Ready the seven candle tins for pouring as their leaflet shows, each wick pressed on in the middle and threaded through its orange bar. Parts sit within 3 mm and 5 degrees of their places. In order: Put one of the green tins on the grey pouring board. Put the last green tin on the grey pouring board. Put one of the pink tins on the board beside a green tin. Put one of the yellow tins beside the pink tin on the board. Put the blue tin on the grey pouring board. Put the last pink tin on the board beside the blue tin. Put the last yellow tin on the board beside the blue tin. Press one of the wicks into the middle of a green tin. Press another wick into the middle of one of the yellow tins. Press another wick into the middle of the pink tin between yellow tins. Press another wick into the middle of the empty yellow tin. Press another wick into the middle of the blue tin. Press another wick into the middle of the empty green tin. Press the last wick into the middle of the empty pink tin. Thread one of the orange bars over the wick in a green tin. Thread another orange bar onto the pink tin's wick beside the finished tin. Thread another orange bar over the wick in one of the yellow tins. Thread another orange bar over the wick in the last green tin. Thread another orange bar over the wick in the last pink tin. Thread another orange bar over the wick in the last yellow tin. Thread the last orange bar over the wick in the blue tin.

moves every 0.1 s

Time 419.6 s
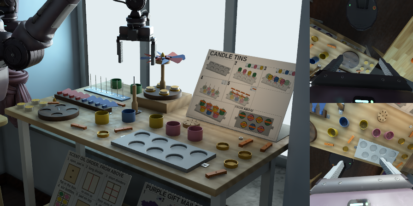C518 R484597655500600500596500471110e451518586 L364597687500600500404500529110e291503654

R499499499 L499499499
R499497499 L498498499
R498493499e500494502 L498494499e502495501
R498488499e501489502 L498489499e502489502
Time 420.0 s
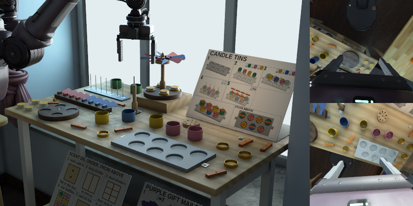C518 R484595655500600500596500471110e451517586 L364595687500600500404500529110e291502654

R498483499e502484502 L499483499e502483502
R498479499e501480503 L499479499e502480501
R499475499e499477503 L499475499e502479499
R499474499e498478503 L498475499e501479499
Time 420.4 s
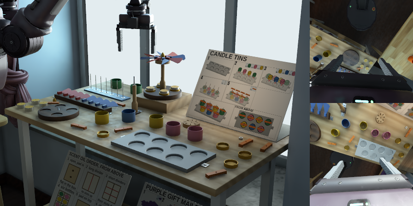C518 R484586655500600500596500471110e450509586 L364587687500600500404500529110e291494654

R498477499e500479503 L498478500e502480500
R498479499e501480503 L499479500e502480501
R499479499e501480503 L499479499e502480501
R499479500e501480503 L499479499e502480501
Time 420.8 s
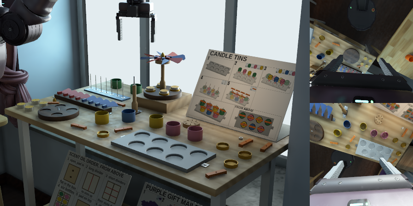C518 R484577654500600500596500471110e450499586 L364577687500600500404500529110e291484654

R499478499e500480503 L498479499e502480501
R498479499e501480502 L498480499e502481501
R498479499e501480502 L498480499e502481501
R498479499e501480502 L499480499e502481501
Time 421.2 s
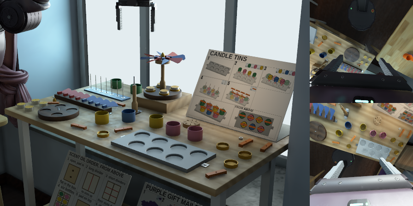C518 R484566655500600500596500471110e450490586 L364567687500600500404500529110e291475654

R499481499e501481502 L499481499e503481502
R499481499e501481502 L499481499e503481502
R498480499e500480503 L498480499e502480501
R498478499e500480503 L498479499e502480501
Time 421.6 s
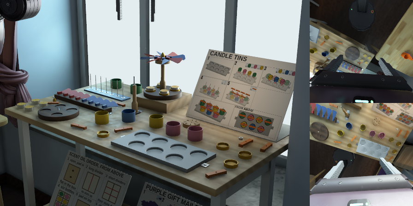C518 R484558655500600500596500471110e450481586 L364558687500600500404500529110e291467654

R498479499e501481502 L498480499e502480501
R498480499e501481502 L498480499e502480501
R498480499e501480503 L498481499e503480502
R499483499e502481502 L499484499e503481504
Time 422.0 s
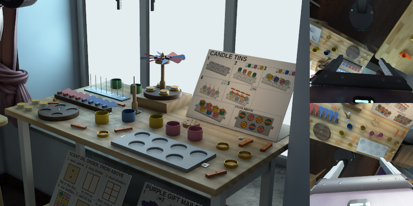C518 R484549655500600500596500471110e450473586 L364550687500600500404500529110e291458654

R499488499e503486502 L499488499e504484504
R498494499e502493502 L498494500e503492502
hold
L498499499
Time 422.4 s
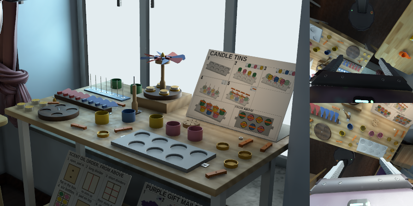C518 R484547654500600500596500471110e451469586 L364548687500600500404500529110e291453655

hold
hold
hold
B501500497
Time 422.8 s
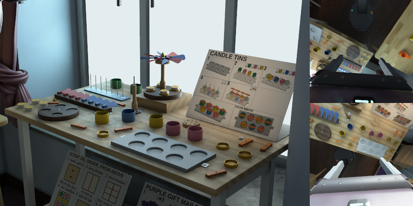C518 R484547654500600500596500471110e451469586 L364548687500600500404500529110e291453654

B505499490
B511497480
B517496470
B522495461
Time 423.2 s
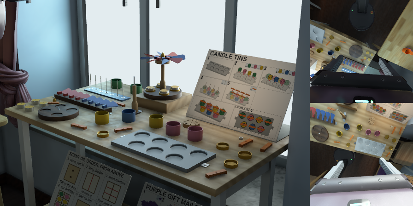C518 R490547649500600500593500464110e453469584 L373547690500600500407500536110e298453661

B526494453
B530493445
B533491438
B536490432
